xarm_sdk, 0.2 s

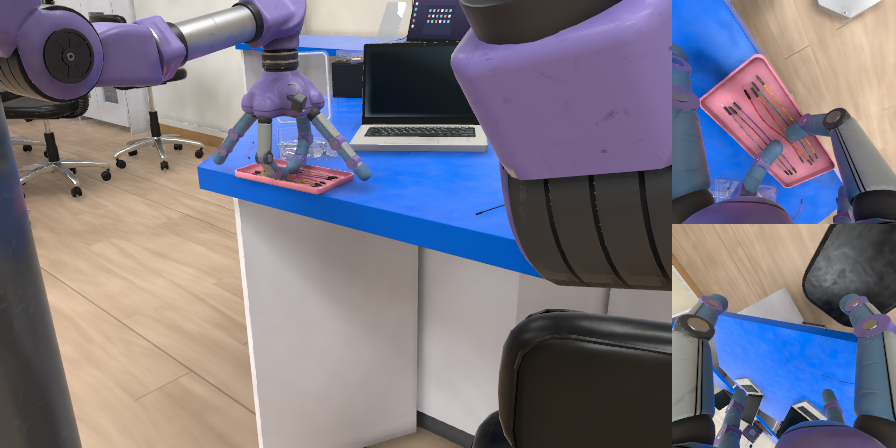R 679 -365 961, 52 -9 -85, -13 98 -18, 195, tips 0 -110 179, 109 0 179, 0 109 179, -109 0 179. L 662 291 769, 0 0 -100, -98 -19 0, 13, tips 0 16 163, 146 0 157, 0 -16 163, -146 0 158. Camera -104 -419 1078, 73 58 -36, 61 -79 -4
right.set_servo_cartesian([679.2, -364.7, 961.2, -168.0, 29.9, -166.6])
right.set_gripper_position(850)
right.move_thumb(0.0, -109.6, 178.9)
right.move_index(109.4, 0.0, 179.0)
right.move_middle(0.0, 109.4, 179.0)
right.move_ring(-109.4, 0.0, 179.0)
left.set_servo_cartesian([661.5, 290.8, 768.5, 180.0, 0.1, -79.3])
left.set_gripper_position(57)
left.move_thumb(0.0, 16.3, 163.0)
left.move_index(146.0, -0.5, 157.4)
left.move_middle(-0.4, -16.4, 163.1)
left.move_ring(-145.5, -0.2, 157.6)

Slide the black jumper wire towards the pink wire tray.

right.set_servo_cartesian([679.2, -364.8, 961.2, -168.0, 29.9, -166.6])
right.move_index(109.3, 0.0, 179.0)
right.move_ring(-109.3, 0.0, 179.0)
left.set_servo_cartesian([661.7, 289.7, 780.5, 179.9, -0.4, -79.3])
left.move_thumb(0.0, 16.4, 163.0)
left.move_index(147.0, -0.6, 156.9)
left.move_middle(-0.4, -16.5, 163.1)
left.move_ring(-145.7, -0.3, 157.5)
